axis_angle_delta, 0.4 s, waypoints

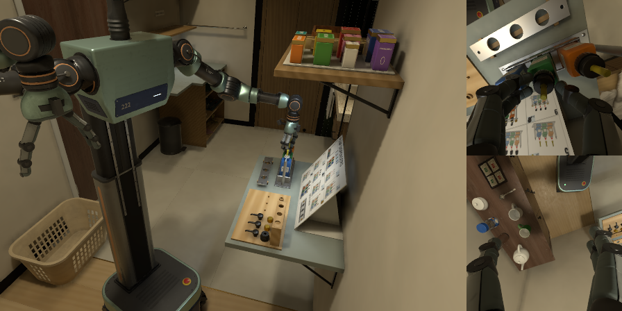R 331 -394 551, 0 0 -100, 0 100 0, 126, tips 0 -75 146, 12 74 147, -12 74 147. L 431 626 156, 0 0 -100, 11 99 0, 33, tips 0 26 146, 12 -25 146, -12 -25 146. Base. Camera 940 -649 882, -48 72 -51, 82 57 3

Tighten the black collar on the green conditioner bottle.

right position: 0.0 0.0 0.0
left position: -0.2 0.0 0.1; rotation: 0.00 0.00 1.00 49.1; gripper: 3.3; thumb: 0.0 0.0 0.0; index: 0.0 0.0 0.0; middle: 0.0 0.0 0.0
base: 0.0 0.0 0.0
